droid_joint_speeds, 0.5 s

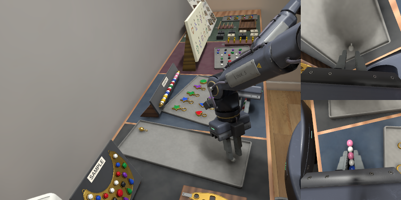R joints 37 35 57 125 -26 34 -57, 350 -46 856, -2 57 -82, 100 4 0, 15. L joints -29 19 -13 118 -21 65 -5, 321 173 881, -21 15 -97, -59 -81 0, 21. Torso joints 426. Base. Camera 205 719 1440, 49 -69 -53, -85 -50 -14

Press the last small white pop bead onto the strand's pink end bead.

[0.00, 0.00, 0.00, 0.00, 0.00, 0.00, 0.00, 1.00, 0.03, 0.08, -0.01, 0.05, -0.02, -0.13, 0.01, 0.81, 0.000, 0.000, 0.000, 0.000]
